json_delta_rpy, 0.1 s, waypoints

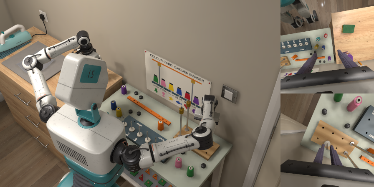R 556 -356 89, 0 0 -100, -21 98 0, 24. L 442 310 326, 9 -1 -100, 14 99 0, 90. Base. Camera -547 -761 1554, 57 43 -70, 56 -83 -6

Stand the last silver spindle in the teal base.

{"right": {"position": {"x": 0.1, "y": 0.0, "z": 0.6}, "rotation": {"roll": -0.1, "pitch": -0.2, "yaw": 0.7}, "grip": 0.00}, "left": {"position": {"x": 0.8, "y": -0.1, "z": 0.3}}, "base": {"forward": -0.4, "left": 0.0, "turn_left": 0.0}}
